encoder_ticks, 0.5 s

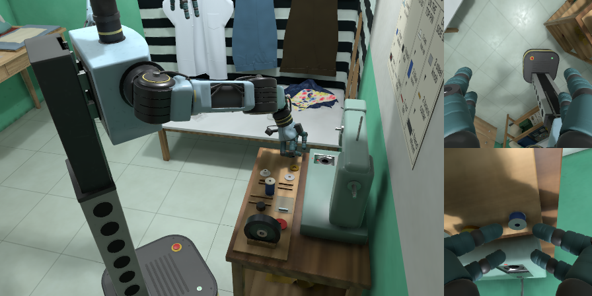R joints 79 9 -119 58 70 -69 31, 578 -157 25, 22 -38 -90, 86 51 0, 30, tips 19 -23 109, 19 23 109, -19 23 109, -19 -23 109. L joints 159 59 -127 105 127 -107 130, 382 294 474, 0 0 -100, 0 -100 0, 112, tips 19 66 131, 19 -66 131, -19 -66 131, -19 66 131. Torso joints 720. Base. Camera -116 -927 819, 36 72 -59, 87 -48 -5
2943,2151,698,2706,2850,1257,2401,30,19,-23,109,19,23,109,-19,23,109,-19,-23,109,3852,2720,608,3238,3488,833,3528,112,19,66,131,19,-66,131,-19,-66,131,-19,66,131,720,0,0,2048

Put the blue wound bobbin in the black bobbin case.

2936,2147,697,2698,2846,1263,2401,20,19,-18,109,19,18,109,-19,18,109,-19,-18,109,3852,2720,608,3237,3488,833,3528,112,19,66,131,19,-66,131,-19,-66,131,-19,66,131,720,0,0,2048
